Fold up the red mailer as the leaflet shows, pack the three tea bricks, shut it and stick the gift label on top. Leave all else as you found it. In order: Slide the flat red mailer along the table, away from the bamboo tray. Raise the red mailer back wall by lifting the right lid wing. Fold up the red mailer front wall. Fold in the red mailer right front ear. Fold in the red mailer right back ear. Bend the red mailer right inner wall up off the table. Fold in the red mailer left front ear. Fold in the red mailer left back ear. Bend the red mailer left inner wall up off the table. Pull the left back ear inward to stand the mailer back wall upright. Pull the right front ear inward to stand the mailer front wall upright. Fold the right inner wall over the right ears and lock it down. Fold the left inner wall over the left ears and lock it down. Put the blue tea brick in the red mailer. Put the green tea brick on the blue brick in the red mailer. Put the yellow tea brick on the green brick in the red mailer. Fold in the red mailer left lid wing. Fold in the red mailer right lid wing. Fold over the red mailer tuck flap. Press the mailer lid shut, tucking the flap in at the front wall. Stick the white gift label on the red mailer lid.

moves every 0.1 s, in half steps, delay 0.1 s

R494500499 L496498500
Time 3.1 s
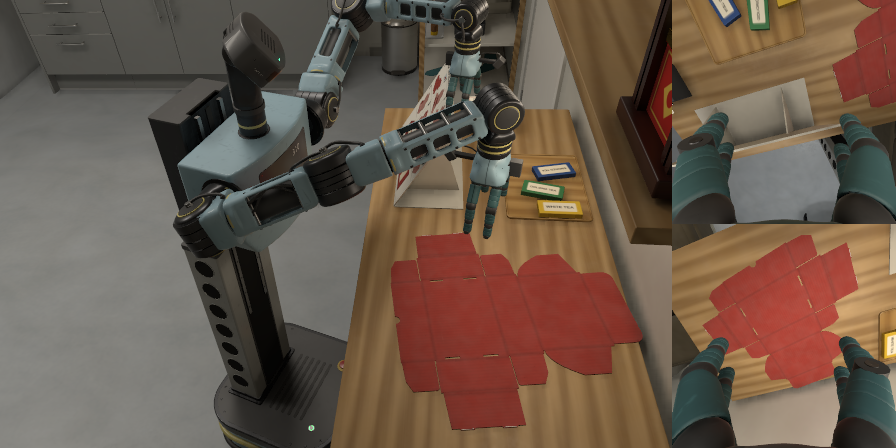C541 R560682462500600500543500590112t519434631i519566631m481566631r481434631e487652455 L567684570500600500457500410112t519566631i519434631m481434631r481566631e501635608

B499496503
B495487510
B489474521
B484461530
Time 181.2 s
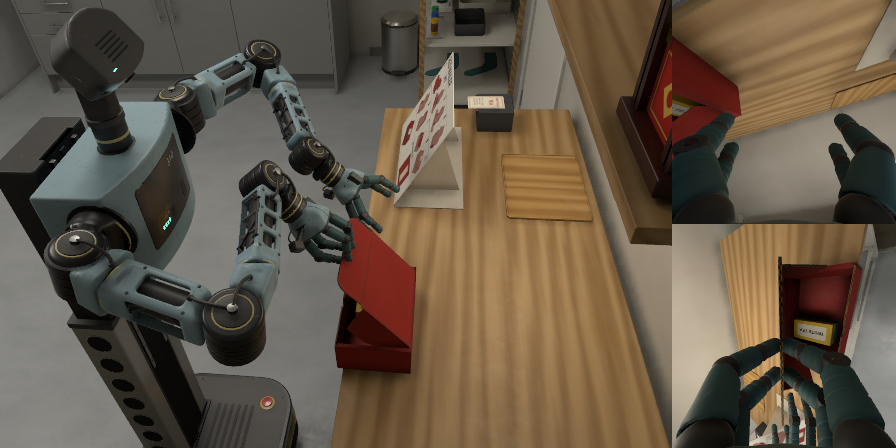C541 R490699454564576490425565511000t518491629i519504630m481504630r481491631e449666384 L516718507571568483547471583104t519560631i519440631m481440631r481560631e446652579

L588492434552546515500
L580498419553546517500
L575500411553546517500
L572502406553548517500
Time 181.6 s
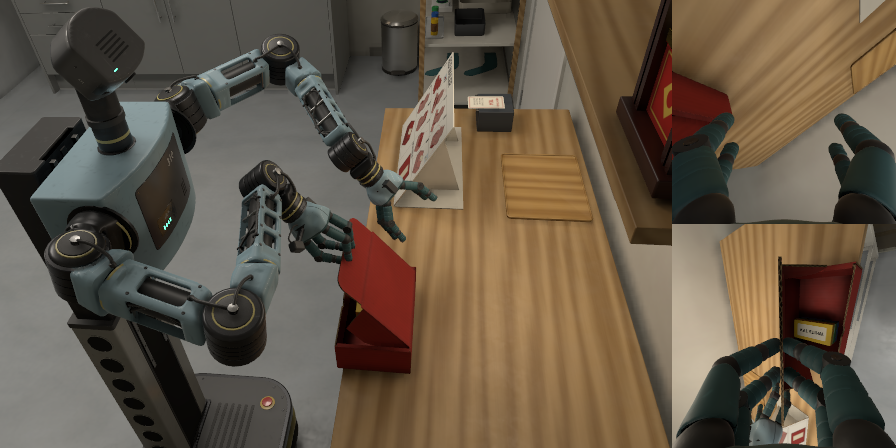C541 R490699454564576490425565511000t518491629i519504630m481504630r481491631e449666384 L532717497560579488570455555104t519560631i519440631m481440631r481560631e461645560

L570504402552548515500
L565506398550548515500
L548514393542544513500
L523526386531540508500
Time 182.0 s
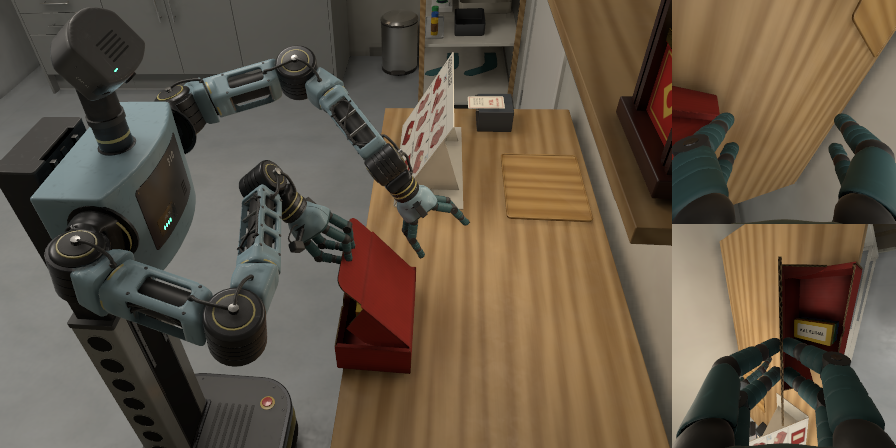C541 R490699454564576490425565511000t518491629i519504630m481504630r481491631e449666384 L545718481550587497585451519104t519560631i519440631m481440631r481560631e470646534

R496504499499500492500 L498536381519534504500
R490510499495500478500 L482544379510530501500e494544392
R484516502493500465500 L473546389504526499500
R482520502492500459500 L473542403502522500500
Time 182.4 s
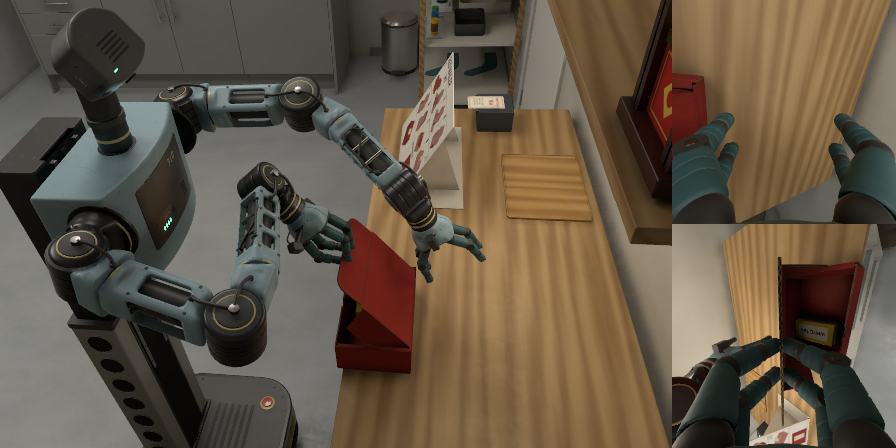C541 R489699454569572489429570511000t518491629i519504629m481504630r481491631e449666384 L546723461547588497588453496104t519560631i519440631m481440631r481560631e469653514

R482522500494500456500 L470540429500516500500
R484522500494500454500 L468538458500510500500
R484524502494500454500 L469532482500506498500
R486524504492500455500 L479520493
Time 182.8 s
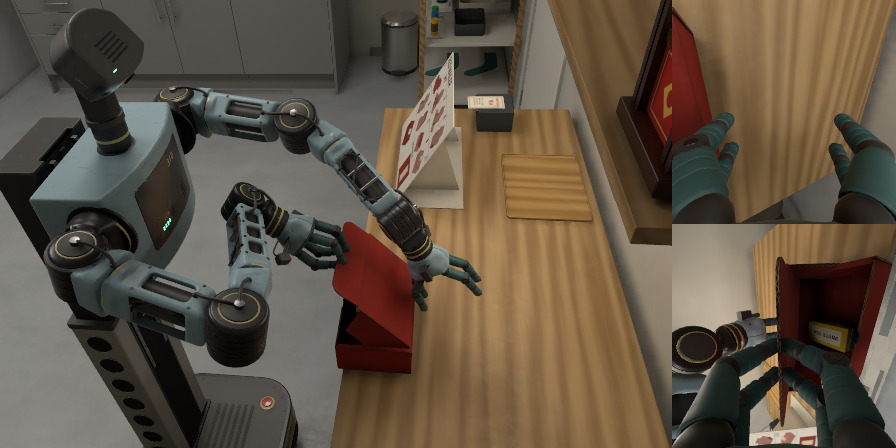C541 R486702454585551487449586508000t518490630i519504629m481504629r481491631e449668387 L541730449546588493587453488104t519560631i519440631m481440631r481560631e468658508

R488526504492500455500i500482489m500482489r500524486
R490526501492500455500
R494528501492498455500e500528528
R496528503494498454500i500484491m500483491e484562514
